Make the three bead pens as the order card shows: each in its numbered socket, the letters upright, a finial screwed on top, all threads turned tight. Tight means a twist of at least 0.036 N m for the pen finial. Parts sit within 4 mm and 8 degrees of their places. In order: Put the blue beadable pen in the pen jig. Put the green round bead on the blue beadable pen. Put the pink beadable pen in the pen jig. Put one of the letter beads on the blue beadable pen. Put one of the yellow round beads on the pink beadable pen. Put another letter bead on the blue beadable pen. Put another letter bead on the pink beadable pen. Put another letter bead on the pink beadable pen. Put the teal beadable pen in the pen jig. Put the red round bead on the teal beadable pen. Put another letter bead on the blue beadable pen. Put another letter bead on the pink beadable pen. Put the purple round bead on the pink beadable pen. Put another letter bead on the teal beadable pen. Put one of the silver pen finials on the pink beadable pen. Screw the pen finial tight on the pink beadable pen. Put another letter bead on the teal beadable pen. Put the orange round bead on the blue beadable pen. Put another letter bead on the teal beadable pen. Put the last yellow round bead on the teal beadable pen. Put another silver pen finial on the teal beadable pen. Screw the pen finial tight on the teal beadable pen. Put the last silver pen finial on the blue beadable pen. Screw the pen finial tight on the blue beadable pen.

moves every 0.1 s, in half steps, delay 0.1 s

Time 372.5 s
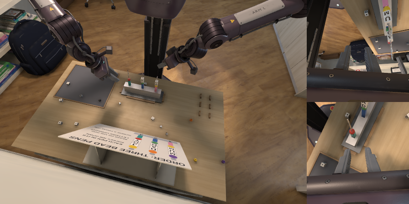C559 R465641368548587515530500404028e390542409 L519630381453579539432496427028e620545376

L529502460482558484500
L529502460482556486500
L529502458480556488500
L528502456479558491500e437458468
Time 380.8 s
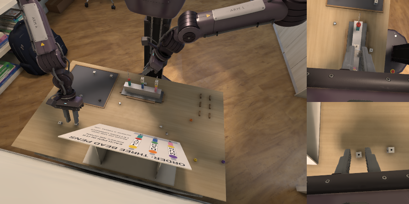C559 R414668319494587450401500512028e390563410 L498631371451587510520500598014e602544360

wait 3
L500498502
L498498502
R500498502 L494500503
L492500503
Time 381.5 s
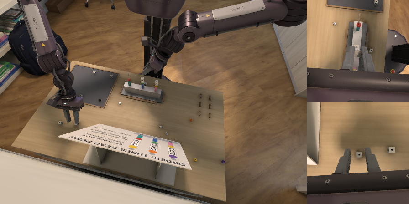C559 R414668319494587450401500512028e390563410 L498631371451587510520500598014e602544360

L490500501
L490500501
L490500503
L492502503
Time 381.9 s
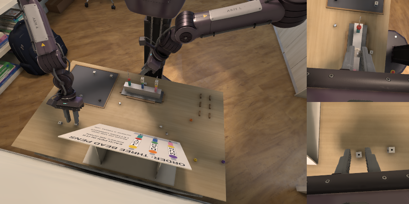C559 R414668319494587450401500512028e390563410 L496631371451587510520500598014e600544359

L494504503
L496506503
L500508502
L502506502
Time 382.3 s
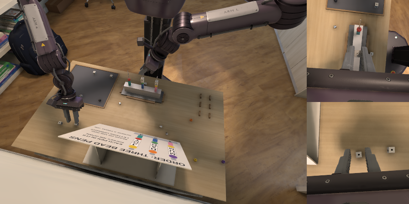C559 R414668319494587450401500512028e390563410 L494632371451587510520500598014e598545358

L502502502
hold
hold
R500504502 L500506502
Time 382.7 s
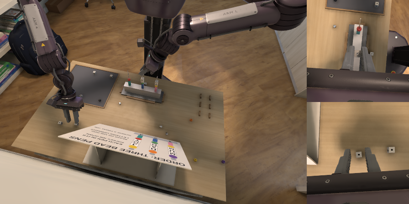C559 R414668319494587450401500512028e390563410 L494633371451587510520500598014e598545357

R500512500500498500500 L500514502
R500522500 L502522502
R500528500500498502500 L502528502
R502532502 L502526502
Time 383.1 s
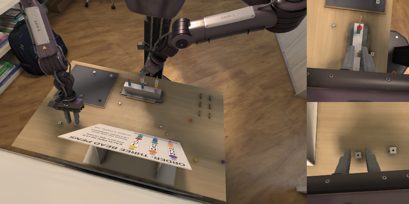C559 R413672319495587450401500511028e391565409 L494637371451587510520500598014e597547357

R502528502500498500500 L502520502498500502515
R502518502 L500512502
R502508502
hold
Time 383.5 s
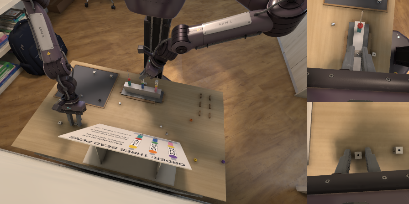C559 R414677319495587451400500509028e393568408 L494641371451586510520501598014e597550357

hold
R500498502500500500471
hold
hold
hold
